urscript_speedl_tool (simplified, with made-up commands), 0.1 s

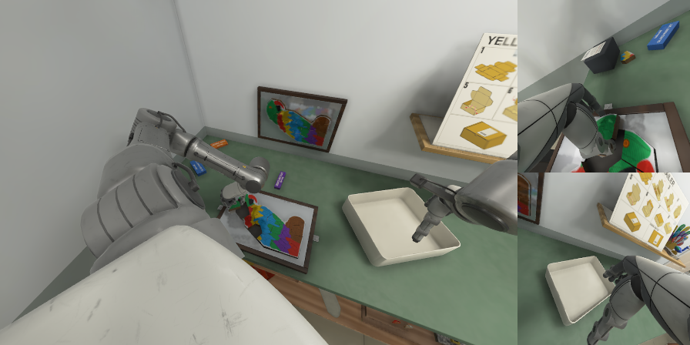R 404 414 226, 0 100 0, 77 0 64, 104, tips 9 -10 133, 25 112 135, 7 113 135, -11 113 131. L -111 683 450, 0 100 0, 98 0 19, 30, tips 13 -17 134, 17 -78 135, 7 -48 69, -11 -46 62. Base. Head 50 47. Camera 719, 0 73 68, 100 0 0

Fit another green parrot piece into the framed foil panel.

right: speedl(in_tool([0.000, 0.000, 0.000, 0.00, 0.00, 0.00]), a=5)
right: rq_move(0)
right: set_thumb([0.000, 0.000, 0.000])
right: set_index([0.000, 0.000, 0.000])
right: set_middle([0.000, 0.000, 0.000])
right: set_ring([0.000, 0.000, 0.000])
left: speedl(in_tool([0.000, 0.000, 0.000, 0.00, 0.00, 0.00]), a=5)
left: rq_move(178)
left: set_thumb([0.000, 0.000, 0.000])
left: set_index([0.000, 0.000, 0.000])
left: set_middle([0.000, 0.000, 0.000])
left: set_ring([0.000, 0.000, 0.000])
set_base([0.000, 0.000, 0.00])
set_head([0.00, 0.00])
